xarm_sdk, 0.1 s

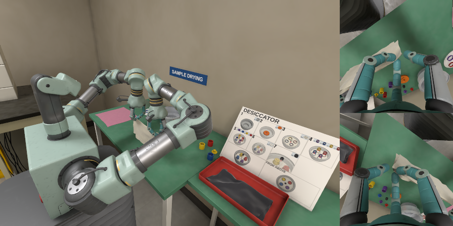R 399 -68 179, 0 -14 -99, -1 99 -14, 12, tips 0 -26 147, 10 3 142, -6 1 143. L 396 143 179, 0 14 -99, 0 99 14, 12, tips 0 27 147, 11 -4 142, -5 0 141. Base. Camera -2 -598 616, 59 68 -44, 76 -65 3
right.set_servo_cartesian([398.7, -68.3, 178.5, -171.8, -0.1, -179.3])
right.set_gripper_position(74)
right.move_thumb(0.0, -26.3, 146.6)
right.move_index(9.8, 2.7, 142.3)
right.move_middle(-6.1, 0.5, 142.7)
left.set_servo_cartesian([396.3, 142.7, 179.0, 171.7, 0.1, -179.8])
left.set_gripper_position(75)
left.move_thumb(0.0, 26.8, 146.5)
left.move_index(10.8, -3.6, 142.5)
left.move_middle(-4.5, -0.4, 141.1)
base.move(0.0, 0.0, 0.0)

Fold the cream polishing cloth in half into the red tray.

right.set_servo_cartesian([398.7, -68.0, 178.6, -171.8, -0.1, -179.3])
right.set_gripper_position(0)
right.move_thumb(0.0, -26.4, 146.6)
right.move_index(3.4, 2.1, 139.3)
right.move_middle(0.7, -0.5, 139.1)
left.set_servo_cartesian([396.3, 143.0, 179.0, 171.7, 0.1, -179.8])
left.set_gripper_position(0)
left.move_thumb(0.0, 26.9, 146.5)
left.move_index(4.0, -2.7, 139.6)
left.move_middle(2.1, 1.4, 137.3)
base.move(0.0, -8.7, 0.0)
